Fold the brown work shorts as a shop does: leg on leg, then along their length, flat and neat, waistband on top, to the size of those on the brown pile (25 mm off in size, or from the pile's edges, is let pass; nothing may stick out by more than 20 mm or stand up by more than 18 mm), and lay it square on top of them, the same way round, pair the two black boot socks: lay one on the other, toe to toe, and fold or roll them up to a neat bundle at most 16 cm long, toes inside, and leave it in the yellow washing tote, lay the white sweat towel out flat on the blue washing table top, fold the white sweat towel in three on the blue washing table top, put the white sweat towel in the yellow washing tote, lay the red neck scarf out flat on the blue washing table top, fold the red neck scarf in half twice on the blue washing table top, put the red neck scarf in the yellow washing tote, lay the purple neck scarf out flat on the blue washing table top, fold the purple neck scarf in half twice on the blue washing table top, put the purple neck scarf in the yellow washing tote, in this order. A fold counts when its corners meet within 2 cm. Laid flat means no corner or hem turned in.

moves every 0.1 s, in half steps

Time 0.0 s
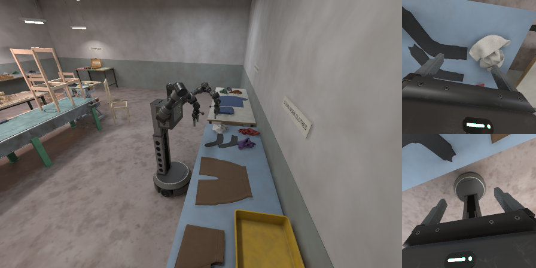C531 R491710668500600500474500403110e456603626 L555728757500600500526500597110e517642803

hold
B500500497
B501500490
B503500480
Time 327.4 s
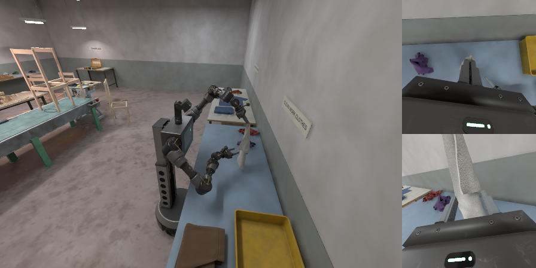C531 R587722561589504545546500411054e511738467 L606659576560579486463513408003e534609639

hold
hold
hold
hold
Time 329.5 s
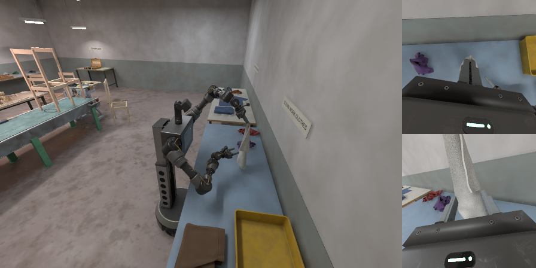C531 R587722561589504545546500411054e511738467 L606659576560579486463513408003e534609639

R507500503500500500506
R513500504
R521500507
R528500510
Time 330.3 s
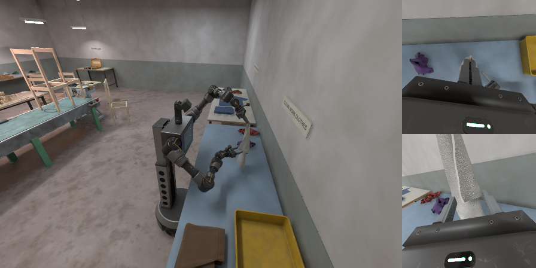C531 R596722565589504545545500411060e515736471 L606659576560579486463513408003e534609639

R509500505
hold
hold
R500500500500500498497
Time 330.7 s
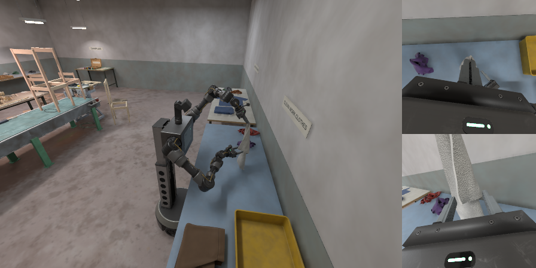C531 R597722565589504546546500411060e516736472 L606659576560579486463513408003e534609639

hold
R498500502500500500500
hold
R500500500500500500483
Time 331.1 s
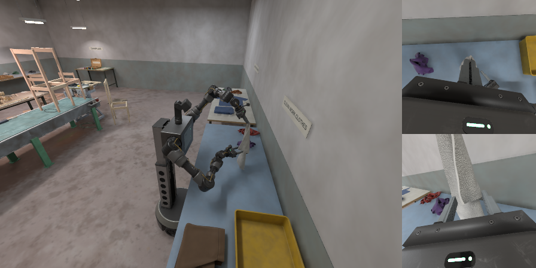C531 R597722565589503545545500411051e516736472 L606659576560579486463513408003e534609639

hold
hold
hold
R498500500500500500482
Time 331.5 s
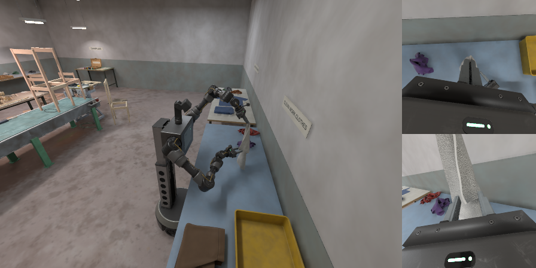C531 R597722565589503545545500411034e516736472 L606659576560579486463513408003e534609639

hold
hold
R500498500
R500498500500500500487
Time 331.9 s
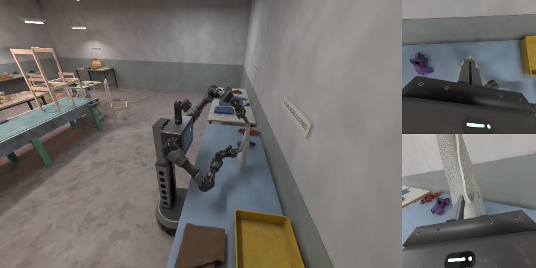C531 R597722565589503545545500411016e516736472 L606659576560579486463513408003e534609639

hold
hold
R500500500500500500497
hold
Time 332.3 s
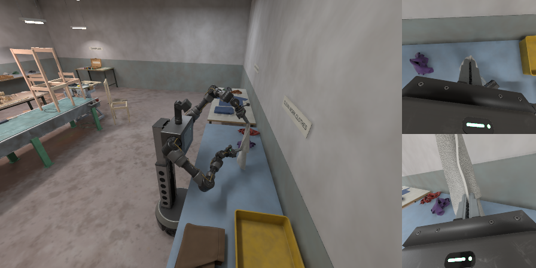C531 R597722565589503545545500411004e516736472 L606659576560579486463513408003e534609639

R500500500500500500505
hold
hold
hold
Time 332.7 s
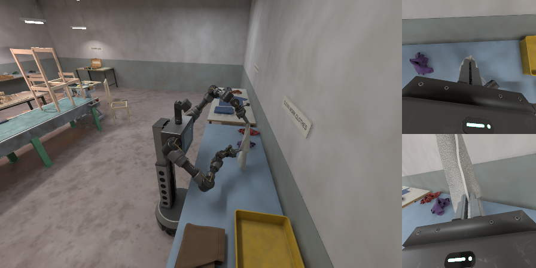C531 R597722565589503545545500411007e516736472 L606659576560579486463513408003e534609639

hold
R500500500500500500495
hold
hold
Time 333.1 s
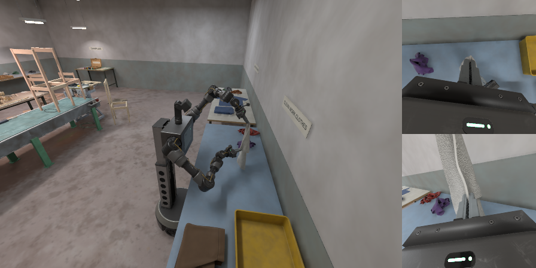C531 R597722565589503545545500411003e516736472 L606659576560579486463513408003e534609639

hold
hold
hold
hold
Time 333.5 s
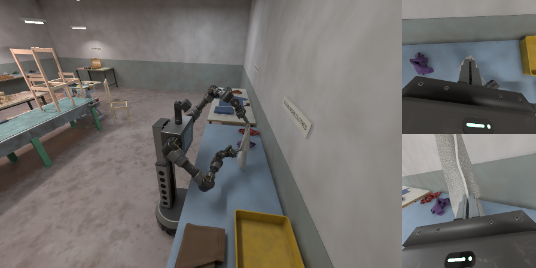C531 R597722565589503545545500411003e516736472 L606659576560579486463513408003e534609639

hold
hold
hold
hold
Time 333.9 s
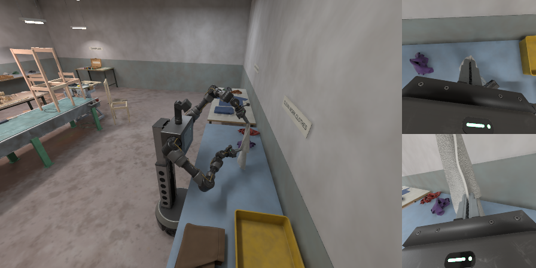C531 R597722565589503545546500411003e516736472 L606659576560579486463513408003e534609639

hold
hold
hold
hold
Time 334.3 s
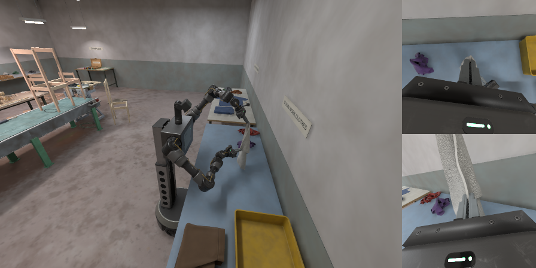C531 R597722565589503545545500411003e516736472 L606659576560579486463513408003e534609639

hold
hold
hold
hold
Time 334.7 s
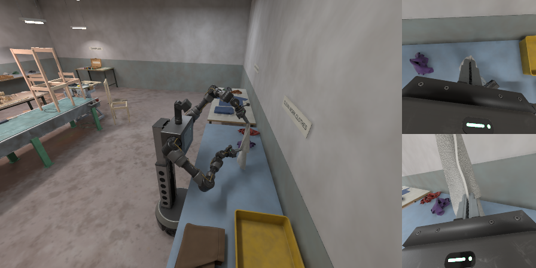C531 R597722565589503545545500411003e516736472 L606659576560579486463513408003e534609639

hold
hold
hold
hold
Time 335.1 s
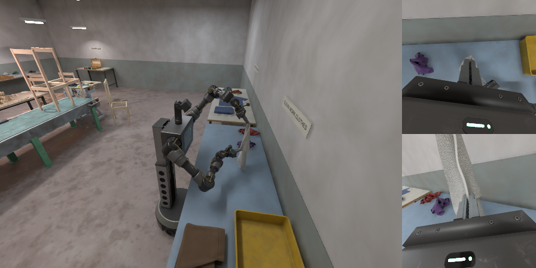C531 R597722565589503545545500411003e516736472 L606659576560579486463513408003e534609639

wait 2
R500498498 L502498500
R501496494498500500500 L504498499502502498500
R504492485494500501500e507476481 L506496499504506497500
R505488479490498500500 L508494497503508495500
